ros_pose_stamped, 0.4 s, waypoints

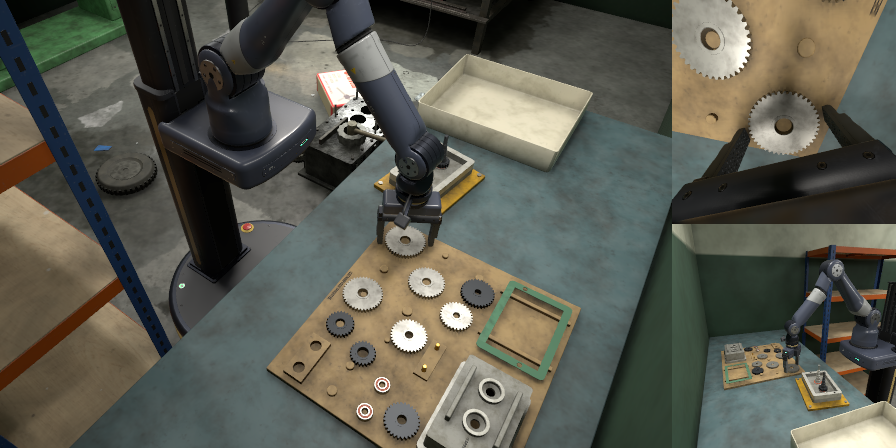R 526 -14 29, 0 0 -100, -85 -53 0, 97. Base. Camera 800 -662 811, -39 56 -73, 82 58 0
pose: {position: {x: 0.5263, y: -0.0135, z: 0.0287}, orientation: {x: 0.875, y: -0.484, z: -0.001, w: 0.002}}
gripper: {position: 0.0967}
base: {forward: 0.0000, left: 0.0000, turn_left: 0.000}

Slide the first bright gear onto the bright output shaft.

pose: {position: {x: 0.5261, y: -0.0136, z: 0.0275}, orientation: {x: 0.875, y: -0.484, z: 0.000, w: 0.001}}
gripper: {position: 0.0567}
base: {forward: 0.0000, left: -0.0001, turn_left: 0.000}
